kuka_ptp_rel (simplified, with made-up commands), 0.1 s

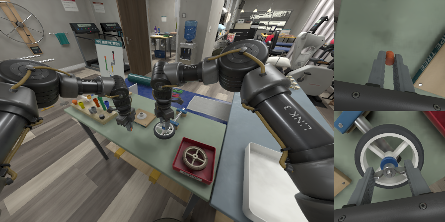R joints 111 -3 -115 78 -69 26 53, 557 -13 116, 0 0 -100, -88 -47 0, 47. L joints 106 16 -125 80 -62 20 42, 604 194 46, 0 0 -100, 92 -38 0, 14. Torso joints 664. Base. Head -3 39. Camera 135 -4 551, 78 -4 -63, -5 -100 0

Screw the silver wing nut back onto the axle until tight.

R: PTP_REL {A1 0.28, A2 -0.11, A3 -0.42, A4 0.07, A5 0.44, A6 0.41, A7 10.00}
R: GRIP(36.9)
L: PTP_REL {A1 2.55, A2 0.76, A3 -0.14, A4 1.83, A5 -0.57, A6 1.43, A7 0.54}
L: GRIP(0.0)
